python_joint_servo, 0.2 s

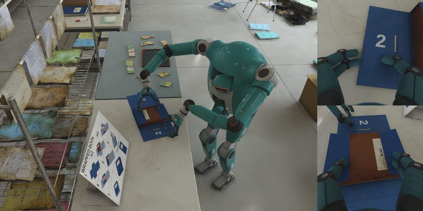R joints 28 69 -24 97 106 -48 30, 494 -282 50, 36 65 -66, 90 -43 7, 105, tips 0 -62 145, 12 60 147, -12 61 146. L joints 69 22 -70 94 -160 75 -17, 525 -60 11, 61 -17 -77, -26 -97 1, 45, tips 0 32 129, 12 -31 130, -12 -29 131. Torso joints 460. Base. Camera 1323 889 1277, -47 -61 -64, -79 62 -1
right.servo_j([0.486, 1.197, -0.423, 1.689, 1.849, -0.836, 0.520])
right.gripper.move(0.105)
right.move_thumb(0.000, -0.062, 0.145)
right.move_index(0.012, 0.060, 0.147)
right.move_middle(-0.012, 0.061, 0.146)
left.servo_j([1.204, 0.387, -1.222, 1.641, -2.785, 1.307, -0.303])
left.gripper.move(0.045)
left.move_thumb(0.000, 0.032, 0.129)
left.move_index(0.012, -0.031, 0.130)
left.move_middle(-0.012, -0.029, 0.131)
torso.move(0.460)
base.move(0.000, 0.000, 0.000)

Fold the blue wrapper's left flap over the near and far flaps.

right.servo_j([0.478, 1.186, -0.439, 1.688, 1.811, -0.809, 0.512])
right.gripper.move(0.091)
right.move_thumb(0.000, -0.054, 0.147)
right.move_index(0.012, 0.061, 0.147)
right.move_middle(-0.012, 0.053, 0.147)
left.servo_j([1.214, 0.367, -1.237, 1.619, -2.787, 1.303, -0.290])
left.gripper.move(0.046)
left.move_thumb(0.000, 0.032, 0.130)
left.move_index(0.012, -0.031, 0.131)
left.move_middle(-0.012, -0.031, 0.130)
